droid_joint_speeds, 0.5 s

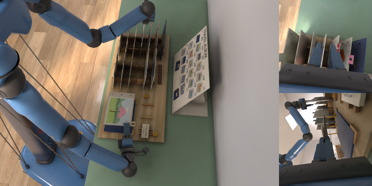R joints 14 18 45 80 -109 151, 458 -97 77, -11 99 0, 0 0 -100, 2. L joints 23 28 87 -33 -102 -129, 533 540 201, -6 55 -83, 99 -6 -11, 24. Torso joints 723. Base. Camera 545 -805 1399, -2 57 -82, 100 4 0

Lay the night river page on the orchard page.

[0.02, 0.05, -0.12, -0.03, 0.00, -0.08, 1.00, 0.00, -0.10, -0.12, 0.02, 0.19, 0.11, 0.74, 0.000, 0.000, 0.000, 0.000]
